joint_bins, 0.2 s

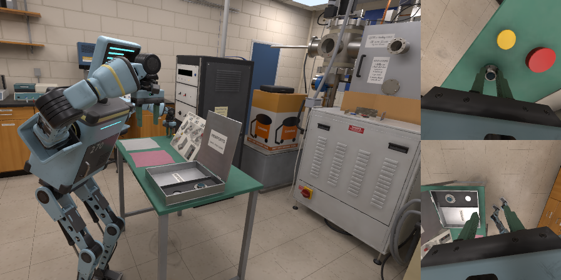R joints 151 39 -87 85 -62 116 -92, 467 -234 404, 0 0 -100, -56 -83 0, 56. L joints 106 108 -101 61 -78 75 -157, 163 820 25, 0 0 -100, 95 -32 0, 24. Torso joints 420. Base. Camera 846 -1036 625, -16 94 -30, 98 19 8

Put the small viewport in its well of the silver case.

128 128 128 128 128 128 128 129 125 131 139 131 124 135 129 0 128 128 128 128
